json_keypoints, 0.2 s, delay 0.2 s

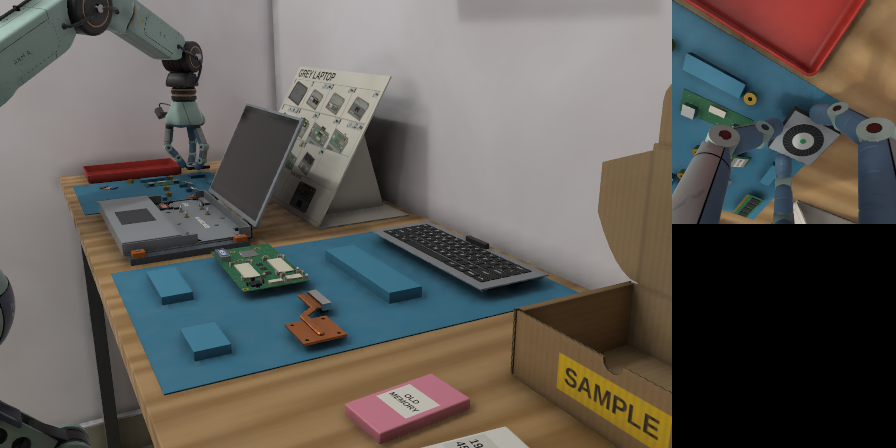R 458 421 38, -4 -1 -100, 100 0 -4, 40, tips 0 -10 145, 32 18 146, -34 19 146. Base. Camera 99 -1183 345, 41 87 -28, 90 -43 -2
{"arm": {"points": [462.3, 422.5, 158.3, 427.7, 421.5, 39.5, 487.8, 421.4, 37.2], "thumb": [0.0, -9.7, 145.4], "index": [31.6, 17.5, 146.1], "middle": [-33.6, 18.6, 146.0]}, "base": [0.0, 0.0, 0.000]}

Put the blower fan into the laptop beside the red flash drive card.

{"arm": {"points": [461.2, 419.9, 159.3, 434.0, 418.8, 40.2, 479.3, 418.8, 38.5], "thumb": [0.0, -4.5, 143.1], "index": [19.1, 13.0, 143.1], "middle": [-20.6, 14.6, 143.0]}, "base": [0.1, -0.1, 0.000]}
